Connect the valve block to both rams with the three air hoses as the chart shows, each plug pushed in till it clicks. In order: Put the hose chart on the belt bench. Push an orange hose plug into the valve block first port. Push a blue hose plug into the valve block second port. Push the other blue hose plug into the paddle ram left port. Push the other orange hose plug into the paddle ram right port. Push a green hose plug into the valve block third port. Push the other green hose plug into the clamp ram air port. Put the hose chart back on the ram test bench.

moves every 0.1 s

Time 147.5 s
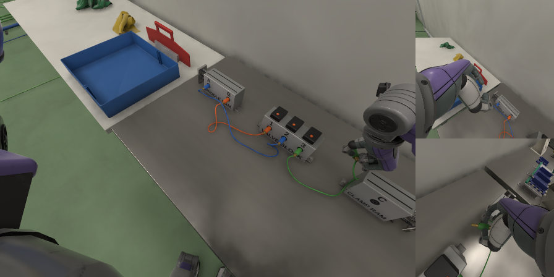C557 R596613304486596526584525452002t517534606i523557608m507545563r490543556e616548240 L454536358567570522532500405014t517473606i517432608m507456575r490460566e399563290 E516557

R480512452498513495500t503513493
R488518452499513493500
R496523452501514492500
R506526456502513490500t503511494i498489493e502507483
R512527460502511489500t503510495i497490494
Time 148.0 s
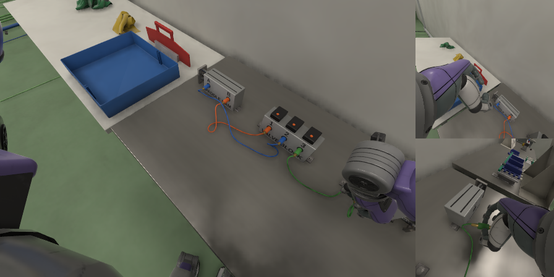C557 R594622282505596528574515435002t517534606i523557608m507545563r490543556e617553231 L454536358567570522532500405014t517473606i517432608m507456575r490460566e399563290 E516557

R515524468502508491500t503505498i497494497r500501499
R514519476502506493500i498494497
R511514484501504495500i501495497
R508509490501503496500
R504504495
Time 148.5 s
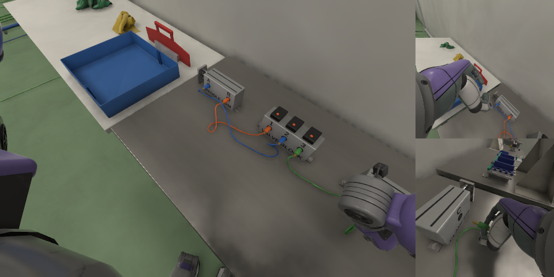C557 R601632270521593530568508428003t520534606i518558608m507545563r490544555e617555225 L454536358567571522532500405014t517473606i517432608m507456575r490460566e399563290 E516557

hold
hold
hold
R504500505499499501500
R508500509499498501500
R509499511499498501500
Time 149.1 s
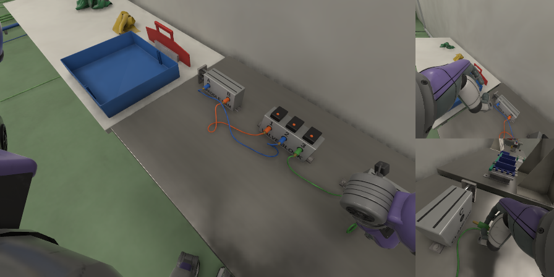C557 R602632271519593530569508428003t520534606i518558608m507545563r490544555e617554225 L454536358567571522532500405014t517473606i517432608m507456575r490460566e399563290 E516557

R508499509500498501500
R505499506
R503500502500499500500
R501500500
Rt499506497r500500501
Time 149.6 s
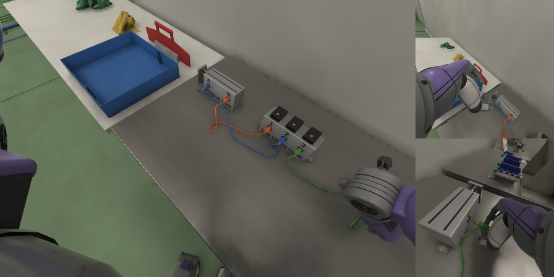C557 R605632274518594530571509430003t520534606i518558608m507545563r490544555e617553226 L454536358567571522532500405014t517473606i517432608m507456575r490460566e399563290 E516557

hold
R501500500501498500500
R502500500501496499500
R504500501500496499500
R504500503
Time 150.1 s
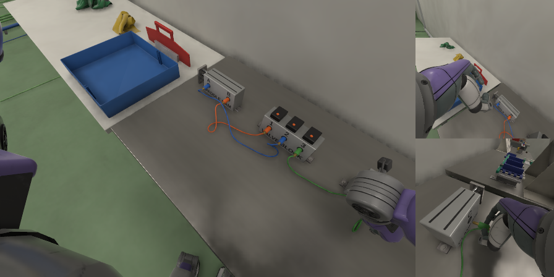C557 R605632274518593531573509433003t518534606i518559608m507545563r490544556e617553225 L454536358567571522532500405014t517473606i517432608m507456575r490460566e399563290 E516557

R504500504
R503500504
R503500503
R503500503
hold
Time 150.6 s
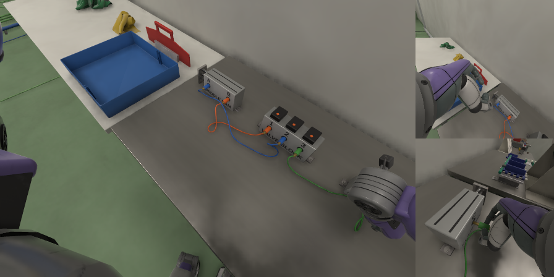C557 R607632276517593531574508433003t518534606i518559608m507545563r490544556e618553225 L454536358567571522532500405014t517473606i517432608m507456575r490460566e399563290 E516557

Ri501493497
Rt502507497i502492496
Rt502509496i502490495
Rt502512494i502487493r500499500
Rt503519489i504481488m500500501
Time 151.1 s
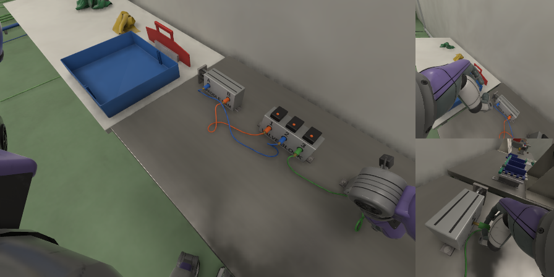C557 R607632276517593531574508433002t518534606i518558607m507545563r490543556e618553225 L454536358567570522532500405014t517473606i517432608m507456575r490460566e399563290 E516557

R502500502t504523486i505479486
R502499503t504524485i505478485
R503499504t504523486m500500499
R504499507
R506499509
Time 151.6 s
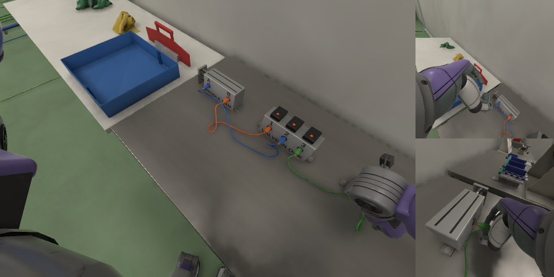C557 R608632276517594531574508433001t517535605i518558607m507545563r490543556e618553225 L454535358567570522532500405014t517473606i517432608m507456575r490460566e399563291 E516557

R507499512501500500500
R509499515
R509499515
R507499514
R505499512
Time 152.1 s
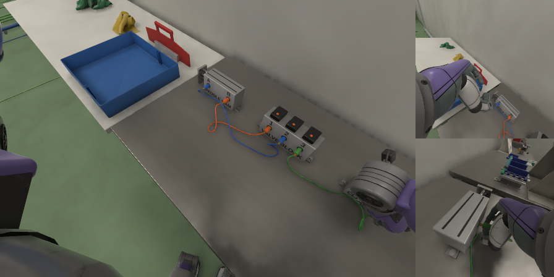C557 R610632279517594530574508433000t516536604i518559608m507545562r490543556e618553227 L454535358567570522532500405014t517473606i517432608m507456575r490460566e399563291 E516557

R506499512
hold
R506499511
hold
hold
R506498509
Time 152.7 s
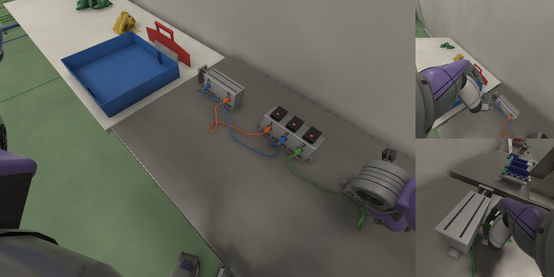C557 R611632279517594531574509433001t516536604i518559608m507545562r490543556e618553227 L454535358567570522532500405014t517473606i517432608m507456575r490460566e400563291 E516557

hold
R507498510
hold
R508499509
hold
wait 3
